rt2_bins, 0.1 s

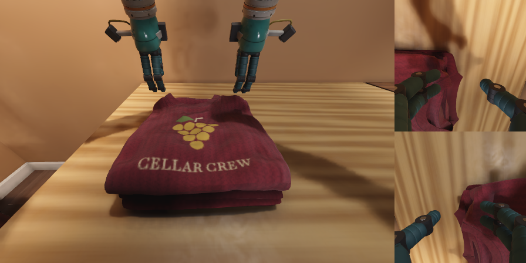R 585 -120 133, 34 -3 -94, -94 7 -34, 56, tips 0 -37 145, 12 36 147, -12 36 146. L 592 111 134, 34 1 -94, 94 6 34, 56, tips 0 37 145, 12 -36 146, -12 -36 147. Base. Head 0 38. Camera 194 0 250, 79 0 -62, 0 -100 0

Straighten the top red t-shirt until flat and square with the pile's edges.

0 130 129 130 128 128 129 142 128 128 128 128 128 128 128 128 128 129 127 130 128 128 126 141 128 128 128 128 128 128 128 128 128 128 128 128 128 128
